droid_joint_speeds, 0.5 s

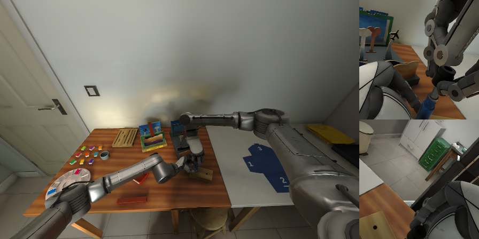R joints 69 46 -75 98 113 -100 -117, 523 -194 152, -3 -2 -100, -100 -5 3, 14, tips 16 37 133, 25 68 135, 7 66 134, -11 47 60. L joints 45 22 -66 86 -143 24 -101, 522 -191 73, -20 -76 -62, -97 26 0, 3, tips 17 -37 133, 17 -65 134, 7 -48 68, -12 -47 60. Torso joints 791. Base. Camera 143 -18 726, 79 -16 -59, -19 -98 0

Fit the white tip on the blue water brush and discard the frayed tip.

[-0.01, -0.01, 0.00, -0.01, -0.01, 0.00, -0.01, 1.00, 0.000, 0.000, 0.000, 0.000, 0.000, 0.000, 0.000, 0.000, 0.000, 0.000, 0.000, 0.000, 0.00, 0.00, 0.00, 0.00, 0.00, 0.00, 0.00, 1.00, 0.000, 0.000, 0.000, 0.000, 0.000, 0.000, 0.000, 0.000, 0.000, 0.000, 0.000, 0.000, 0.000, 0.000, 0.000, 0.000]
